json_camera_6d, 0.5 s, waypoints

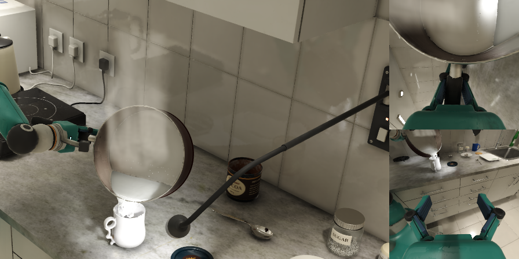R -516 286 1240, 83 7 56, 48 42 -77, 96. L -260 14 1683, 64 -4 77, -19 96 21, 4. Camera 1029, 8 -89 -45
{"right": {"position": [-0.516, 0.286, 1.240], "rotation": [0.282, -0.907, -0.313, 0.483, 0.416, -0.771], "gripper": 0.096}, "left": {"position": [-0.260, 0.014, 1.683], "rotation": [0.748, 0.282, -0.601, -0.194, 0.958, 0.209], "gripper": 0.004}}

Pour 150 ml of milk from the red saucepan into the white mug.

{"right": {"position": [-0.517, 0.286, 1.240], "rotation": [0.281, -0.907, -0.313, 0.483, 0.415, -0.771], "gripper": 0.096}, "left": {"position": [-0.261, 0.012, 1.677], "rotation": [0.745, 0.259, -0.615, -0.146, 0.962, 0.229], "gripper": 0.000}}
